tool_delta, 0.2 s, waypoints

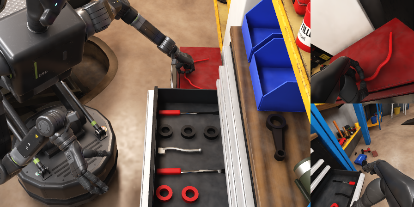R -149 985 592, 80 60 4, -3 10 -99, 96, tips 15 -12 123, 21 106 124, 4 106 125, -13 107 122, -28 104 102. L 162 1341 1397, 0 100 0, -98 0 -20, 0, tips 19 -35 107, 21 -53 109, 6 -44 64, -9 -41 58, -21 -41 52. Camera 1740, 0 75 66, 100 0 0

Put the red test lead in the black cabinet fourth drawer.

R500500500500500500500 L504498458507501501500t500493496i500506496m500499499r499499499l500499499
